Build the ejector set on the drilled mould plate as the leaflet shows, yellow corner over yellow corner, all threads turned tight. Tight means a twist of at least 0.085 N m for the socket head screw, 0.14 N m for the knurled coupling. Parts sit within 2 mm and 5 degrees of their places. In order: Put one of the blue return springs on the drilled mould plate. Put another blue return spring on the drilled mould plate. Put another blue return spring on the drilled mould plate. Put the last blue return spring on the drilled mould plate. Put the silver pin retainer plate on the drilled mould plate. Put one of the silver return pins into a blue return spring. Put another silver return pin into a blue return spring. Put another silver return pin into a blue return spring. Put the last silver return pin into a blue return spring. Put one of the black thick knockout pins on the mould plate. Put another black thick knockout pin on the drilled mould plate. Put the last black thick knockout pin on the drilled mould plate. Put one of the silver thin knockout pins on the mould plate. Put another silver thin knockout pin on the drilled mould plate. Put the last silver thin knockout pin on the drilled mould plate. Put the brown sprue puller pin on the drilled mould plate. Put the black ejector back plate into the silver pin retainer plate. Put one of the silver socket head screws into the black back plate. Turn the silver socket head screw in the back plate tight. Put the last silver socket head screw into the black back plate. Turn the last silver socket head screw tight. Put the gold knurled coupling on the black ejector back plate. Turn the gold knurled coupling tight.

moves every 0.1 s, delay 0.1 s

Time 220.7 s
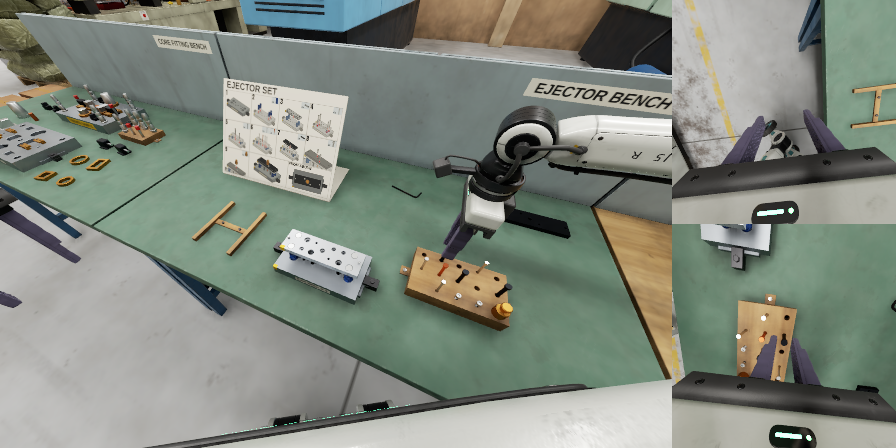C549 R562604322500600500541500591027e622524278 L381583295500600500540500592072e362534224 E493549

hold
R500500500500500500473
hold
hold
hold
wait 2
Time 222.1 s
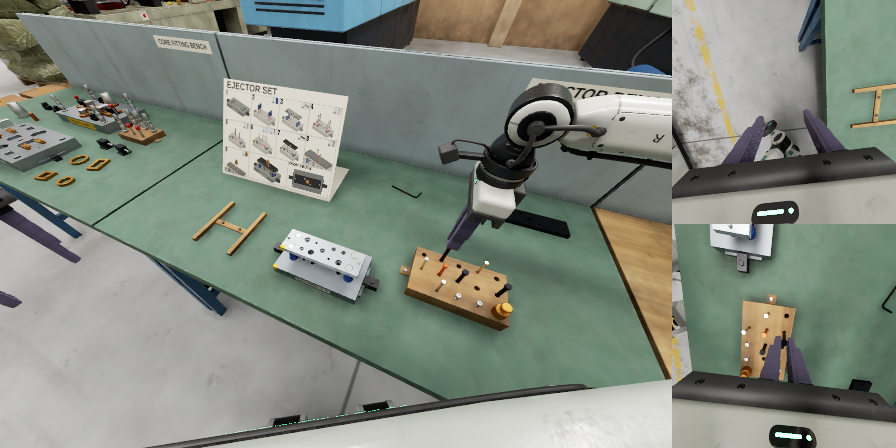C549 R562594322500600500541500591011e622522277 L381583295500600500540500592072e362534224 E493549

R490469499e493484504
R475474497
R461481495
R453487495
R450492495
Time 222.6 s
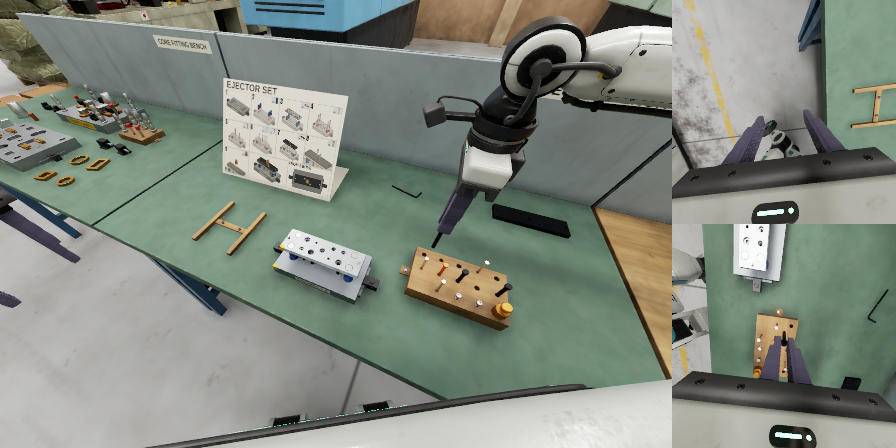C549 R546581321501600500541499591011e612513286 L381583295500600500540500592072e362534224 E493549

R449496494e465485525
R449497494e463487523
R450498494e461489521
R450500494e459491519
R450502494e458494517
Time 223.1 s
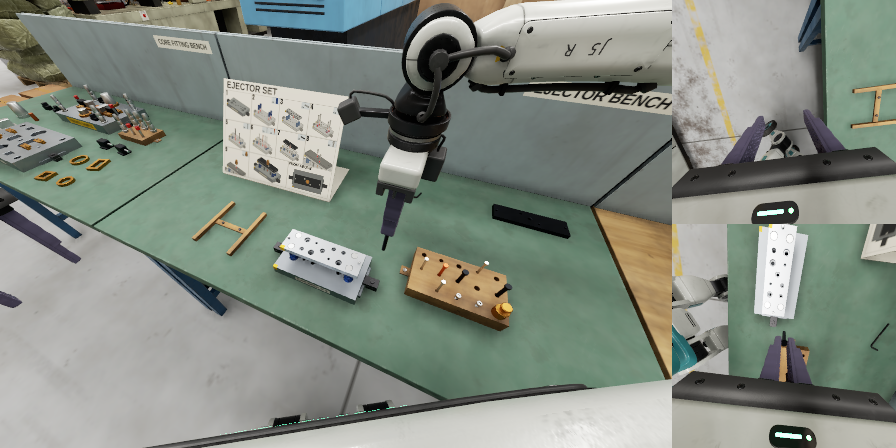C549 R518580317501600500541500591011e590506299 L381583295500600500540500592072e362534224 E493549

R452505495e459497514
R463509496
R475512497
R488512499
R497510500
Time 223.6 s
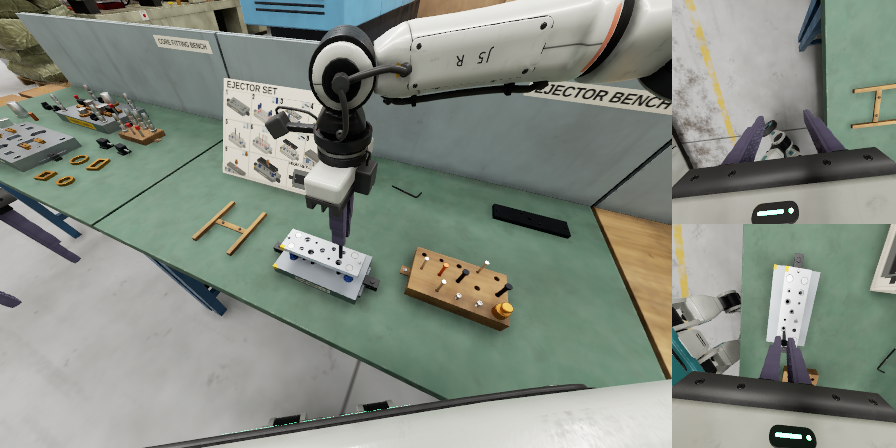C549 R501584315501600500541500591011e574506304 L381583295500600500540500592072e362534224 E493549

R501507500
R501504500
hold
hold
hold
R500503500
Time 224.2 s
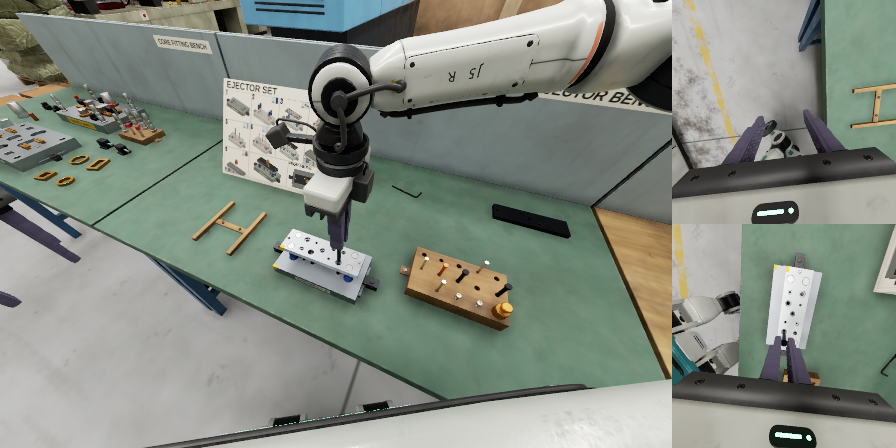C549 R501587315500600500541500591011e574507305 L381583295500600500540500592072e362534224 E493549

R500507500499500501500
R499509500
R500507501
R500504500
hold
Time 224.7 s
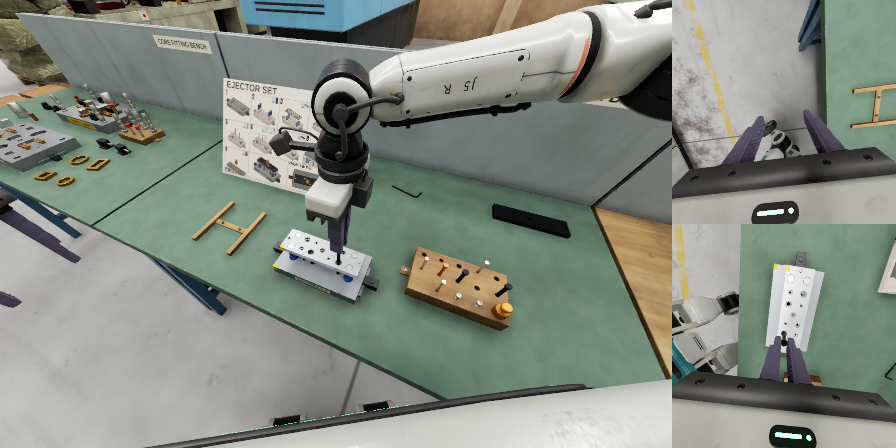C549 R501590315500600499541501591011e574509305 L381583295500600500540500592072e362534224 E493549

hold
hold
R500507500
R500515500
R500519500
R500519500
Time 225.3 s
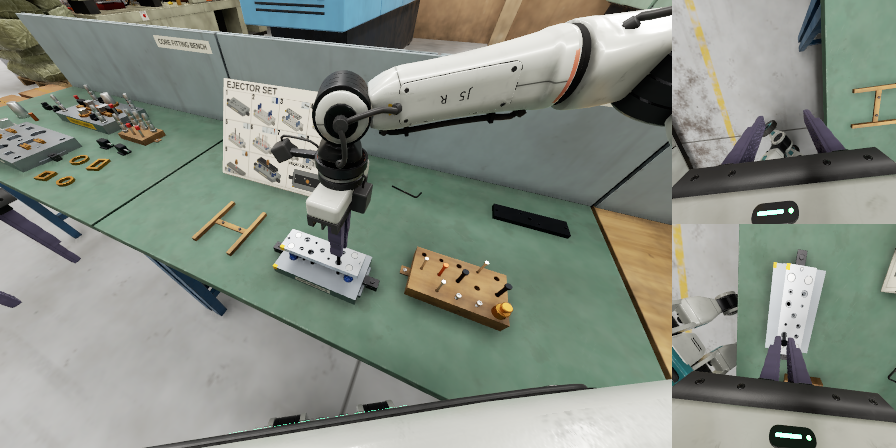C549 R501595315500600499541501591011e574512306 L381583295500600500540500592072e362534224 E493549

R500519500501499500500
R500518500
R500514500500500500500
R500510500500501500510
R500505500500500500508
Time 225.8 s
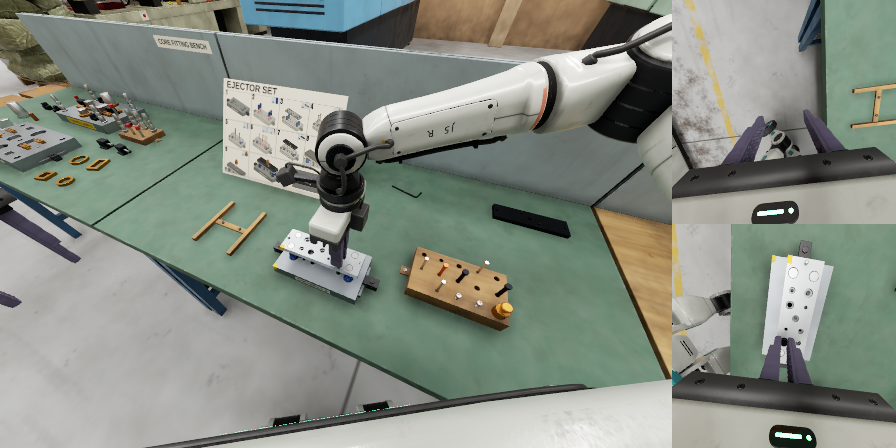C549 R501604315500600500540501592011e573516308 L381583295500600500540500592072e362534224 E493549

hold
hold
hold
hold
hold
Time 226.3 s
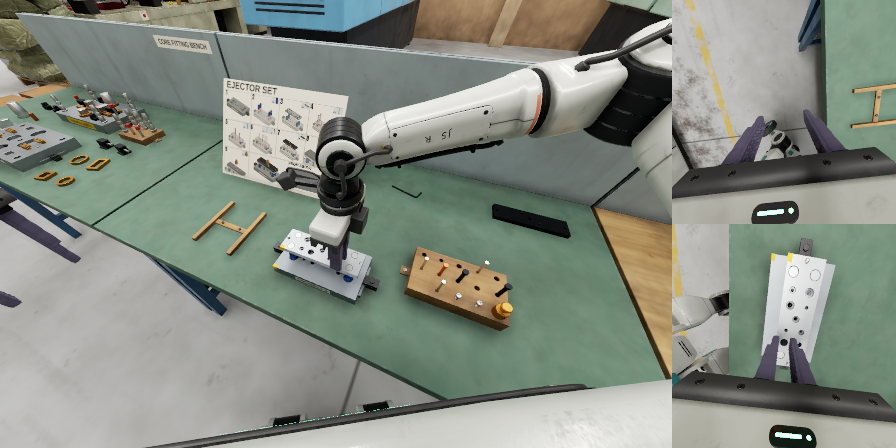C549 R501605315500600500540500592019e573516308 L381583295500600500540500592072e362534224 E493549

hold
R502490500500500500508
R505480500e506486495
R518478498
R532482497
R542488496
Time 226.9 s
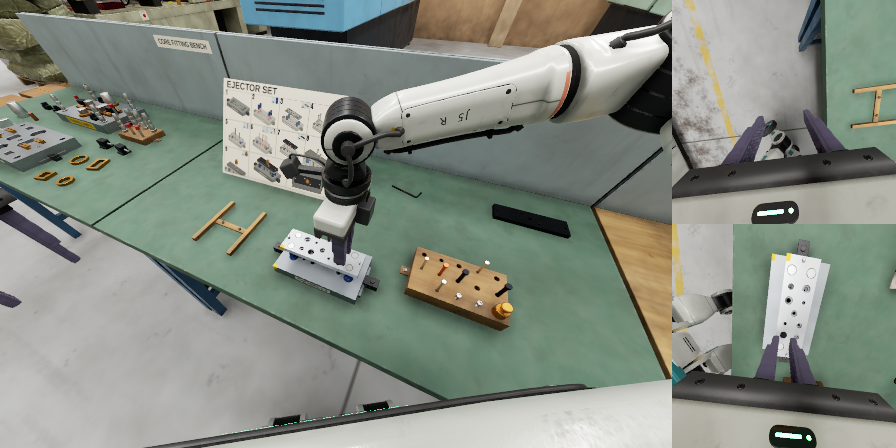C549 R506597315500600500540500592027e581511304 L381583295500600500540500592072e362534224 E493549

R548492495
R549495495500500499500
R549497495
R550498495e543505472
R550499495e541505468
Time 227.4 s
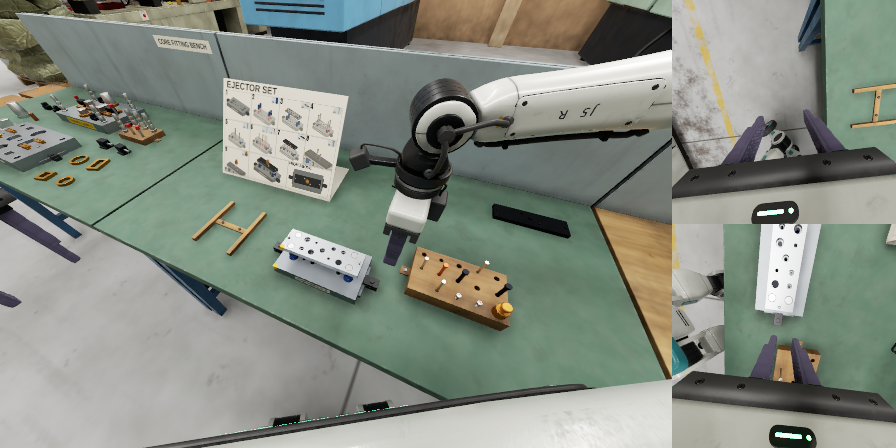C549 R533593312499600500540500592027e607513291 L381583295500600500540500592072e362534224 E493549

R550501495
R549502496
R548503496
R544506495
R533510497
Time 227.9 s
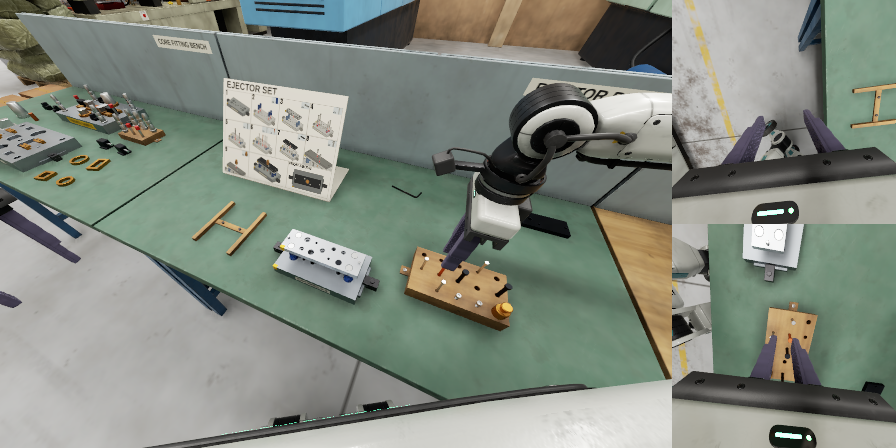C549 R560594309499600500540500592027e626522270 L381583295500600500540500592072e362534224 E493549

R520513498
R509512499
R502509500
R499506500
R500504500
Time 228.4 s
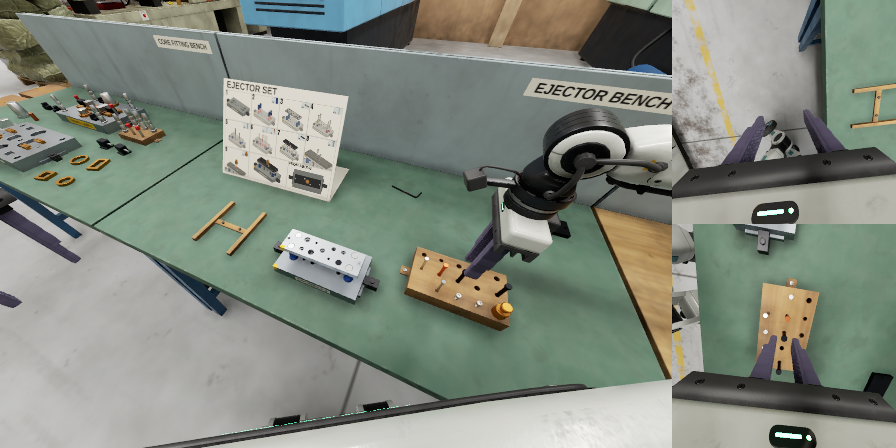C549 R567600309500600500540500592027e629525266 L381583295500600500540500592072e362534224 E493549

R500502500
hold
hold
R500504501
R499509501
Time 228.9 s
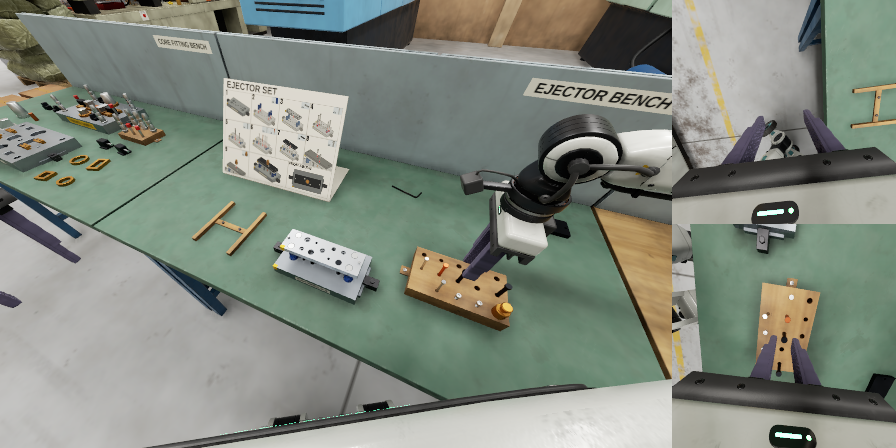C549 R567601309500600500540500592027e629526267 L381583295500600500540500592072e362534224 E493549

R499509501
R500506501
hold
R500501500
R500500500500501500473
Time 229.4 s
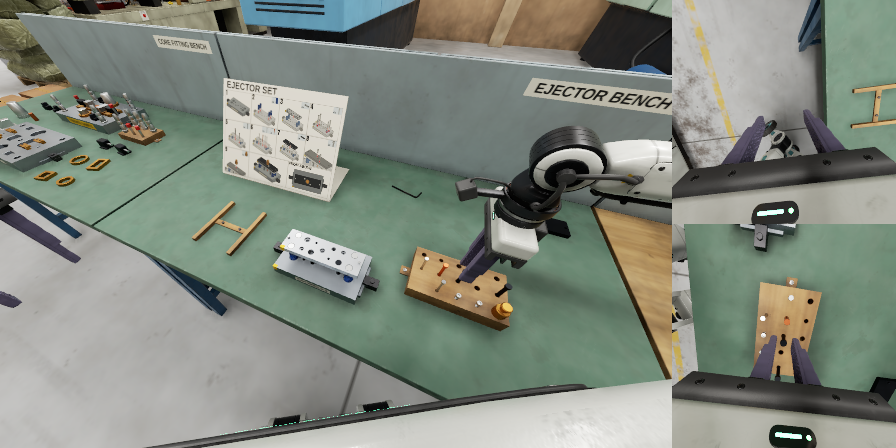C549 R567604309500600500540500592027e629526267 L381583295500600500540500592072e362534224 E493549

hold
hold
hold
hold
hold
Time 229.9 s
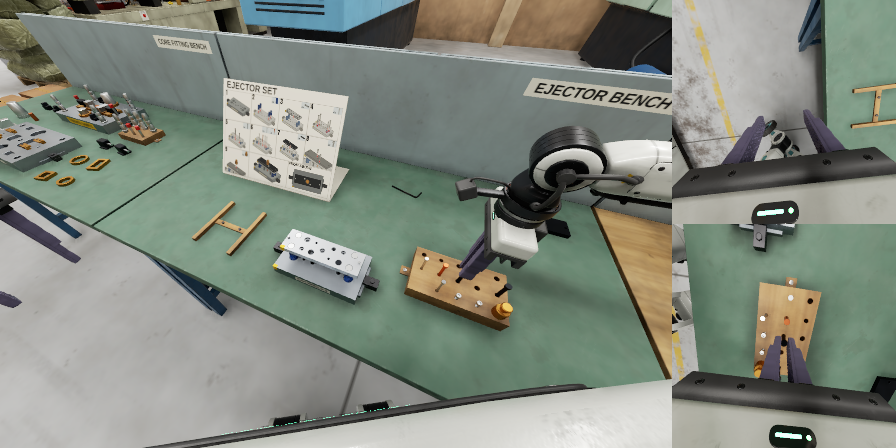C549 R567604309500600500541500591011e629526267 L381583295500600500540500592072e362534224 E493549

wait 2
R500490500
R500480500
R500473500e502492496
R500470499e500489497
R499467500
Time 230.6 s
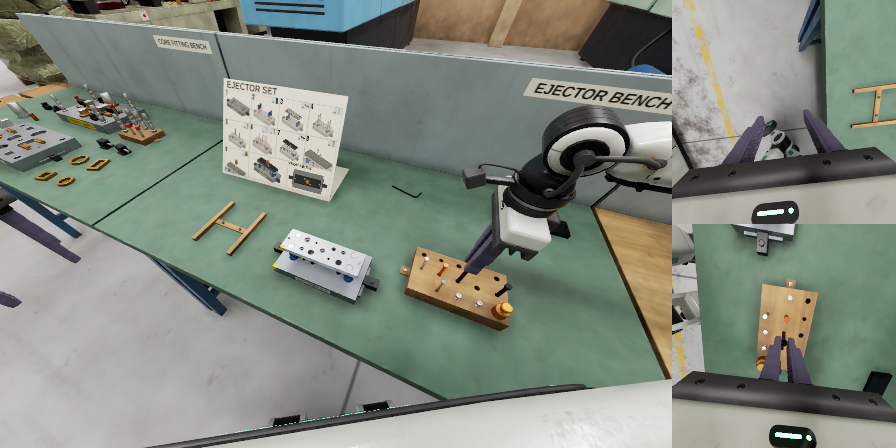C549 R567595309500600500541500591011e629523266 L381583295500600500540500592072e362534224 E493549

R495467501
R482474503
R468483505
R458490507
R452494508e468476534
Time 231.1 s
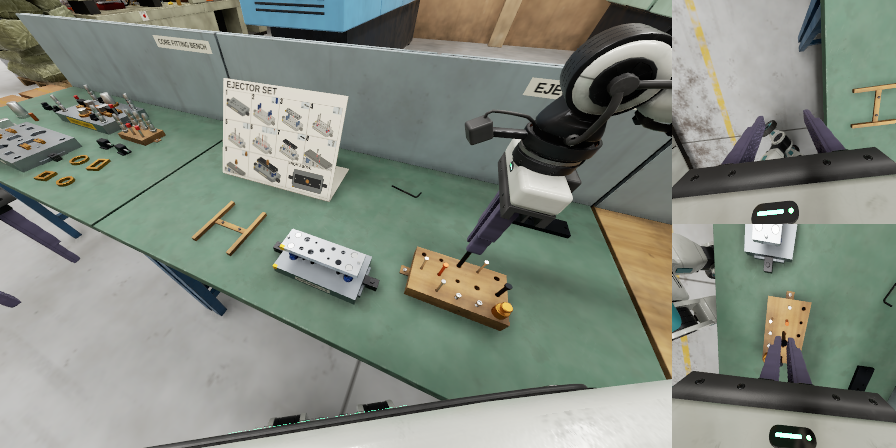C549 R557581311501600500541500591011e620514276 L381582295500600500540500592072e362534224 E493549

R449496508
R449497508
R449499508
R449500508
R449500509e456491523
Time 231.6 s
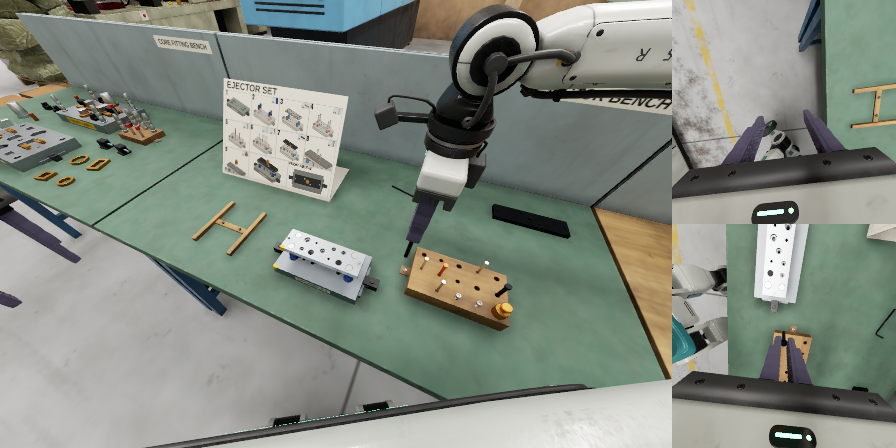C549 R529579315501600499541500591011e597505295 L381583295500600500540500592072e362534224 E493549

R449500508e455492519
R449500508e454496517
R450501509e454499514
R450503509e453501511
R452505508
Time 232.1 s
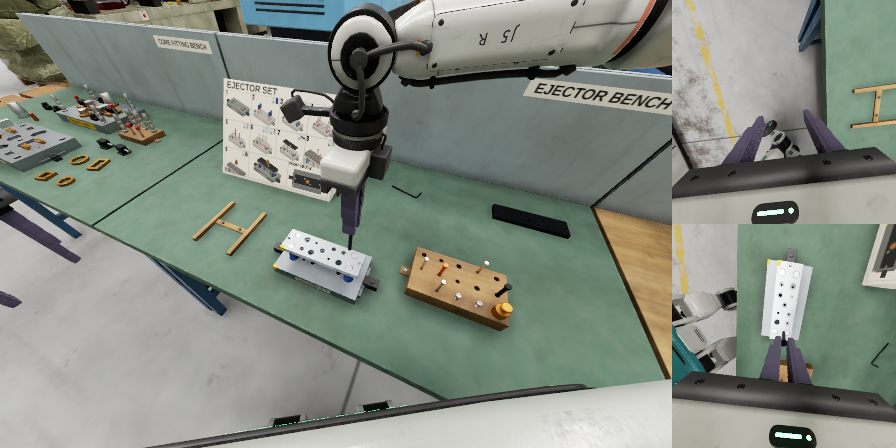C549 R501580320501600499541500591011e570503304 L381583295500600500540500592072e362534224 E493549

R461508506
R473510505
R487511503
R496510501
R500507500
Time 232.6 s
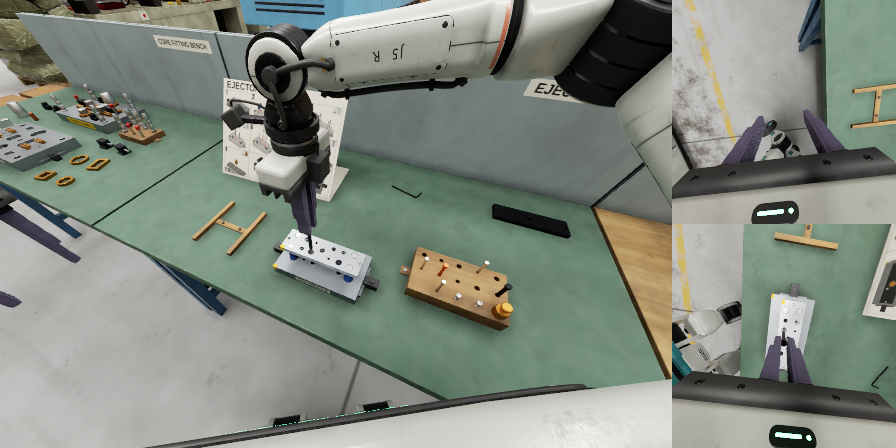C549 R485585322500600500541500591011e557507306 L381583295500600500540500592072e362534224 E493549

R501504500
hold
hold
hold
R500504501
R500508501501499500500
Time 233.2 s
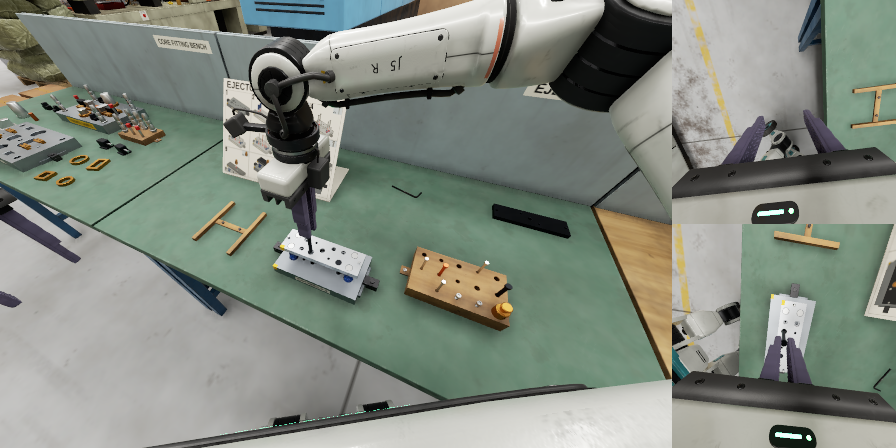C549 R485586322500600500541500591011e557508306 L381583295500600500540500592072e362534224 E493549

R499508500
R499506500
R500504500
hold
hold
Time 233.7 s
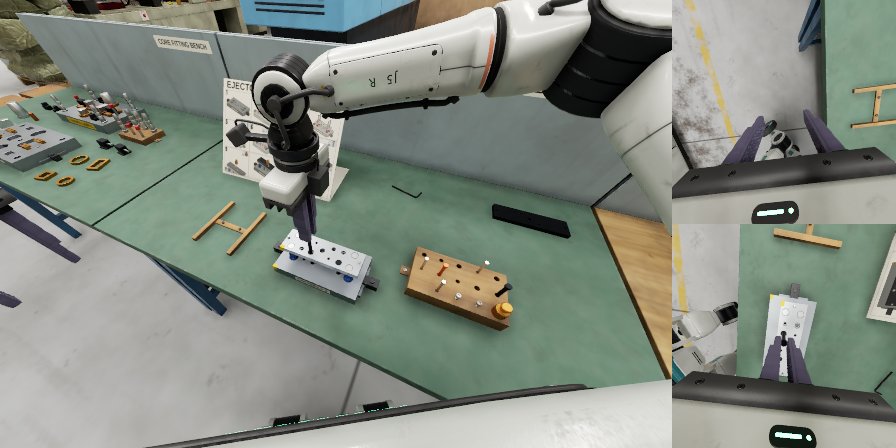C549 R485590322500600501540499592011e557509307 L381583295500600500540500592072e362534224 E493549

hold
R500508500
R500516500
R500519500
R500519500
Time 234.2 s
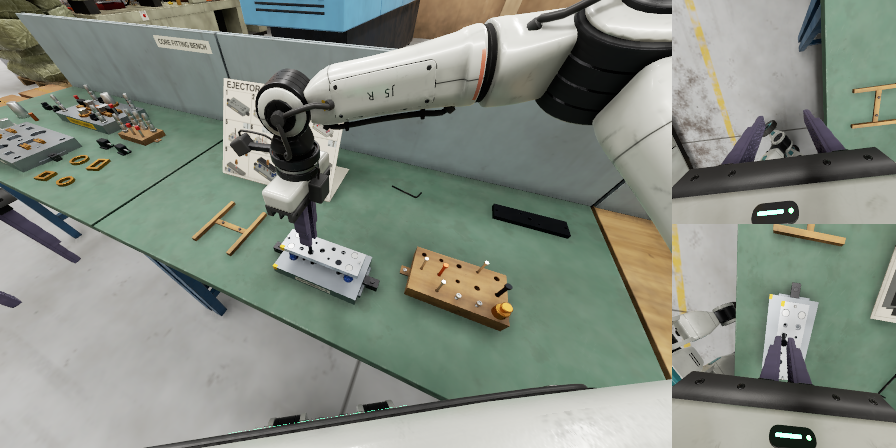C549 R485596322500600501540499592011e557512308 L381583295500600500540500592072e362534224 E493549

R500519500
R500518500
R500514500
R500509500500501500510
R500504500500500500508
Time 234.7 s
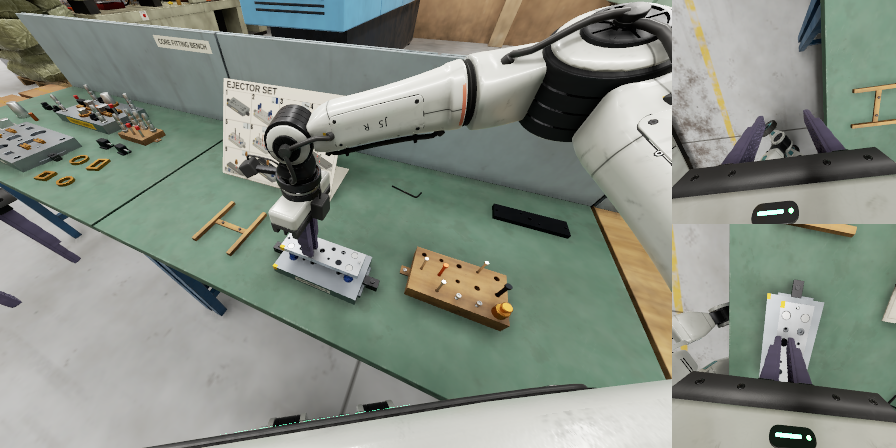C549 R485604322500600501541499591011e556516309 L381583295500600500540500592072e362534224 E493549

hold
R500500500
hold
hold
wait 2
R503489500500501500508
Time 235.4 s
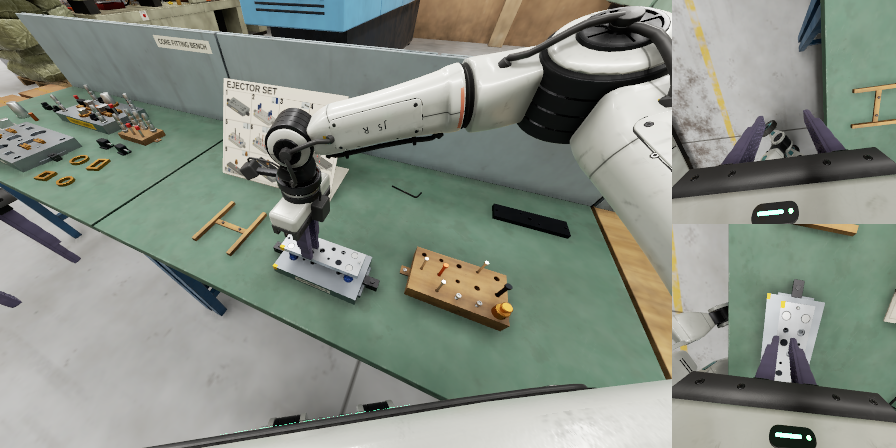C549 R485604322500600501540499592019e556516309 L381583295500600500540500592072e362534224 E493549

R508479499
R523477495e523482495
R538482491
R548488490
R552493489
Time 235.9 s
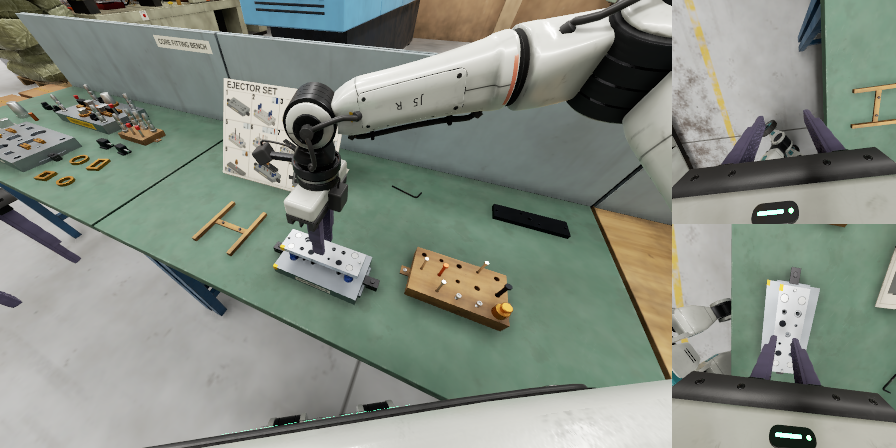C549 R497595320500600501541499591027e572509306 L381583295500600500540500592072e362534224 E493549

R553496489
R553498488
R554499488e549500477
R554500489
R554500489
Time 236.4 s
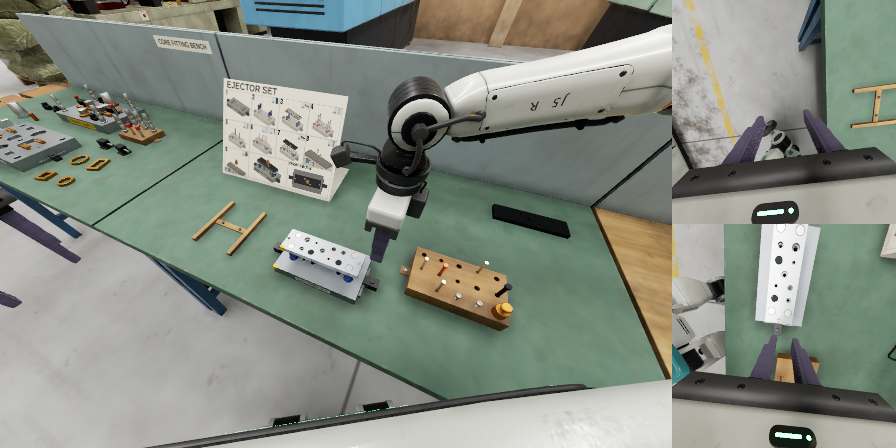C549 R527593313500600501541499591027e601509294 L381583295500600500540500592072e362534224 E493549

R554500488
R554500488
R553500489
R554501489e537521454
R554502489e532523451
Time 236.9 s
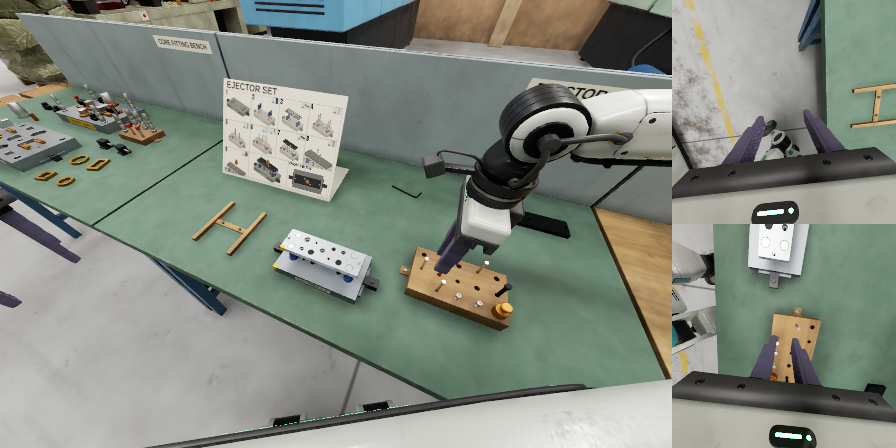C549 R556593307499600501541500591027e626519270 L381583295500600500540500592072e362534224 E493549

R554503489499499499500
R552505489
R544508492
R533511494
R519512497
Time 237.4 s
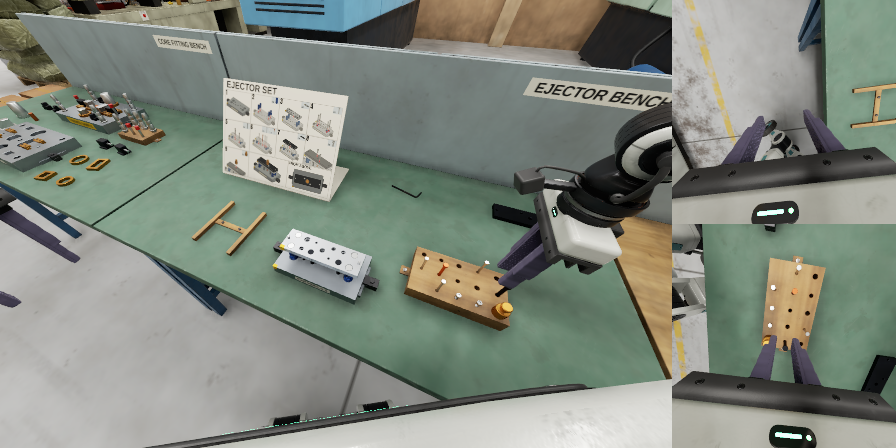C549 R582596301499600500540500592027e636535246 L381582295500600500540500592072e362534224 E493549

R507511499
R501508500
R500505501
hold
hold
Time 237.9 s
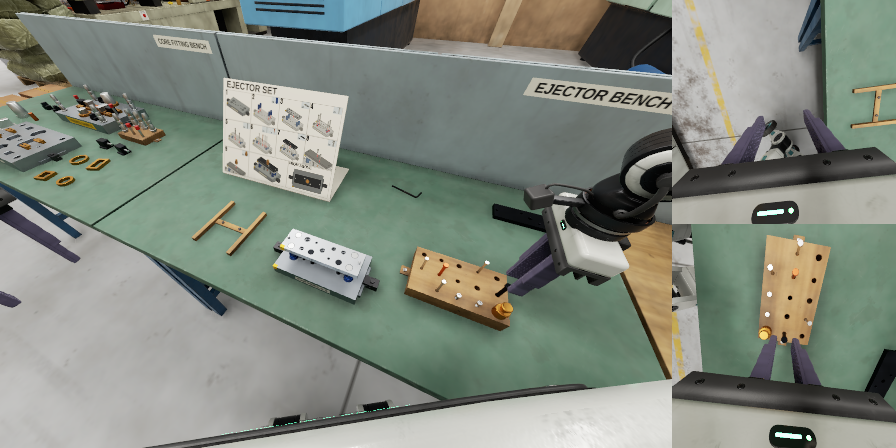C549 R586600301500600500540500592027e636536245 L381583295500600500540500592072e362534224 E493549

hold
R500505500
R499510501
R499509501
R500505501
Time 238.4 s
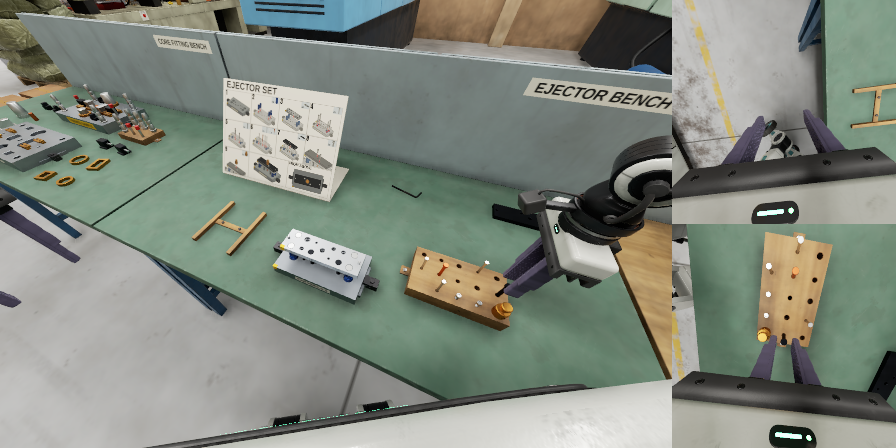C549 R585603301500600500540500592027e636536246 L381583295500600500540500592072e362534224 E493549

R501503500
hold
hold
R499500500500501500473
hold
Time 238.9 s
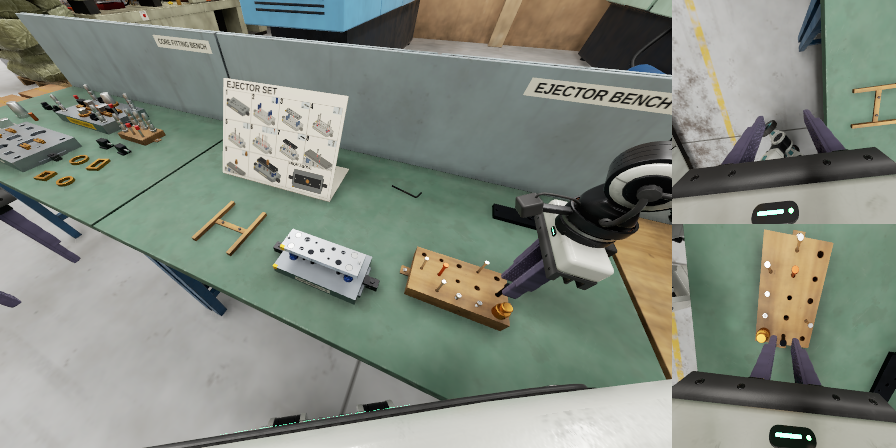C549 R585604301500600500541500591027e636536245 L381583295500600500540500592072e362534224 E493549

hold
hold
hold
hold
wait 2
R500489500
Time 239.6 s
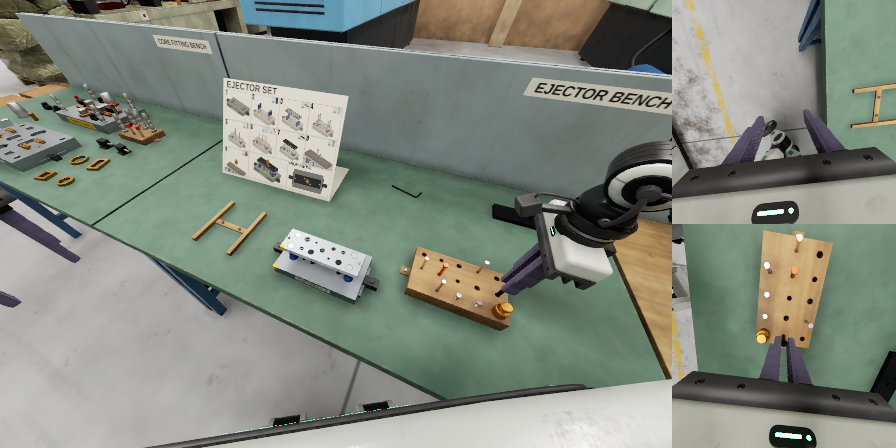C549 R585604301500600500541500591011e636536246 L381583295500600500540500592072e362534224 E493549

R500478500
R500472500
R499469501
R489467503
R477468507
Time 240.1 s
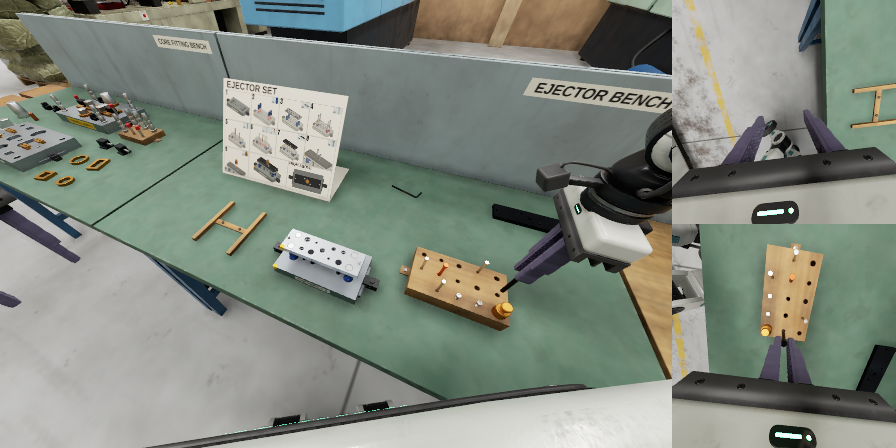C549 R583589302500600500541500591011e635533249 L381582295500600500540500592072e362534224 E493549

R465475511e488466535
R455483513e482462541
R450489514e476464543
R448495514e472469542
R449497515e467475541
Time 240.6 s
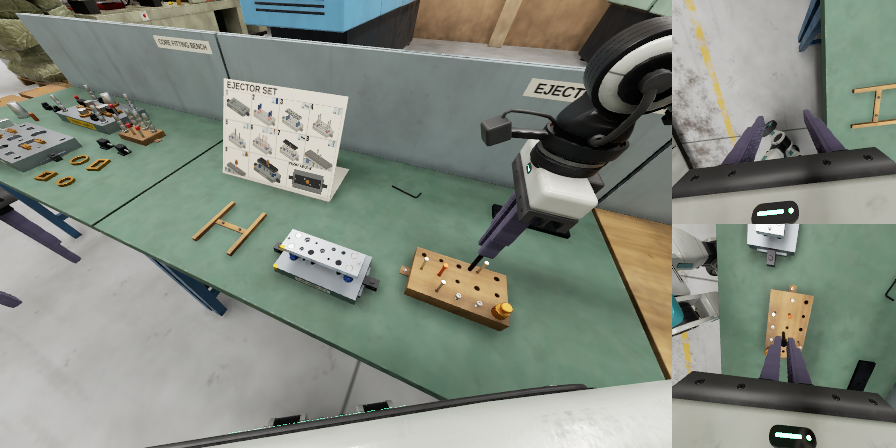C549 R559580309501600500541500591011e624514271 L381583295500600500540500592072e362534224 E493549

R448498515e465478538
R448500516e460480536
R448500516e458484533
R448500515e456489530
R448501515e455492527
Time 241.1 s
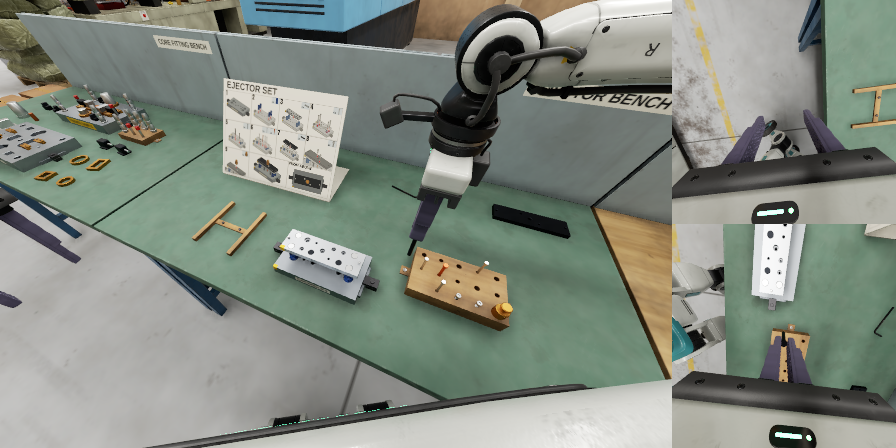C549 R531579317501600499541500591011e600503291 L381583295500600500540500592072e362534224 E493549

R448501516e454495524
R449500516e453497520
R449501516e452500517
R449501516e451502514
R449503516e451505512
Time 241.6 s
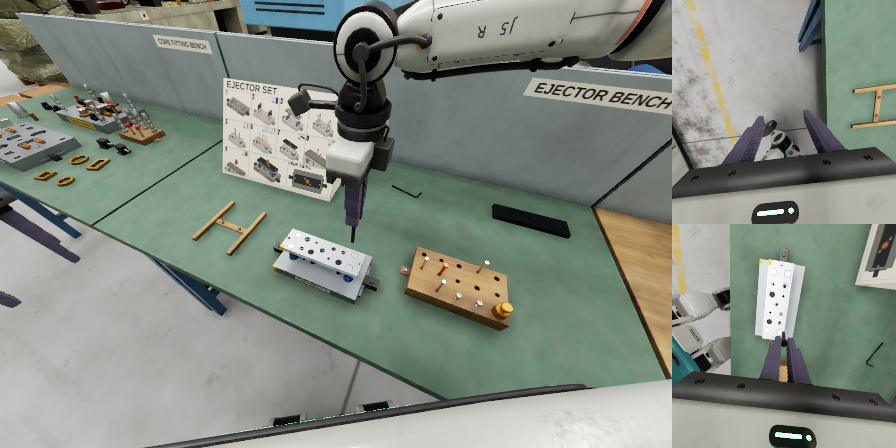C549 R502580325501600499541500591011e572502303 L381583295500600500540500592072e362534224 E493549

R451504515e452508509
R458507513501499501500e459509505
R469511510
R484512507
R495511503
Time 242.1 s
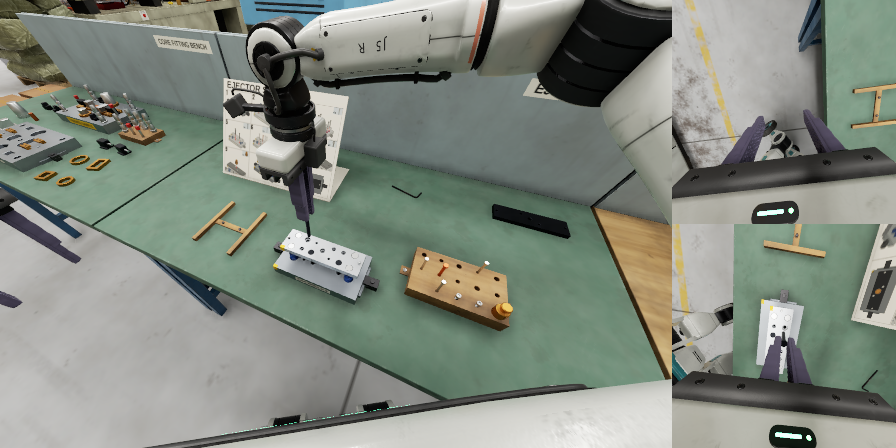C549 R483584331501600500540500592011e552507306 L381583295500600500540500592072e362534224 E493549

R500508501
R501505501
hold
hold
hold
R500503500
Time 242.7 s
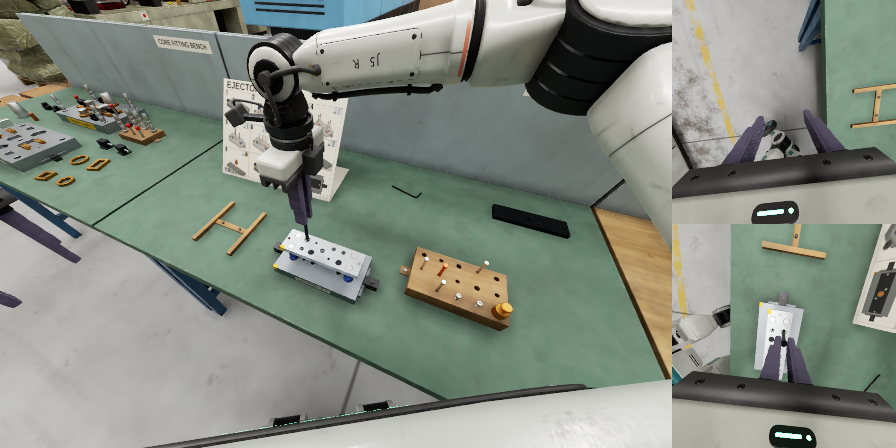C549 R482587331500600500540500592011e552508306 L381583295500600500540500592072e362534224 E493549

R499507500501500500500
R499509500
R500507500501500499500
hold
R500501500
